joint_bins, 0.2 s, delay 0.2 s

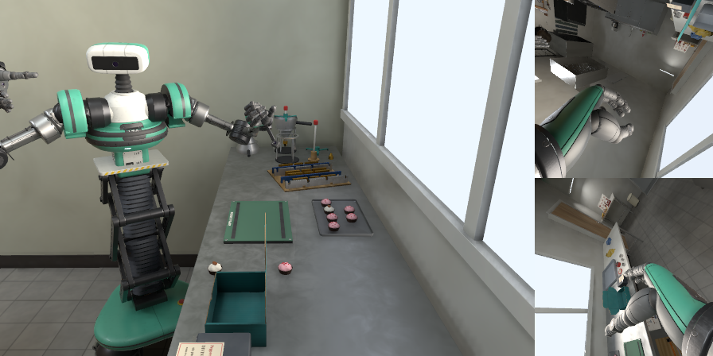R joints 26 63 36 126 78 -82 121, 426 -341 526, 68 73 -4, 66 -63 -40, 96, tips 15 -12 123, 21 106 124, 4 106 125, -13 107 122, -28 104 102. L joints 37 56 -15 96 -30 20 -18, 636 317 430, 84 5 54, -15 98 14, 21, tips 15 -29 124, 24 -65 125, 6 -65 125, -10 -40 66, -21 -39 60. Torso joints 303. Base. Camera 1718 -299 660, -82 46 -35, 49 87 0

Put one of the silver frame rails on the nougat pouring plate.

128 128 128 128 128 128 128 255 128 128 128 128 128 128 128 128 128 128 128 128 128 128 128 96 132 158 118 191 103 113 55 128 128 128 128 128 128 128 128 128 128 128 128 128 128 128 128 128 128 128
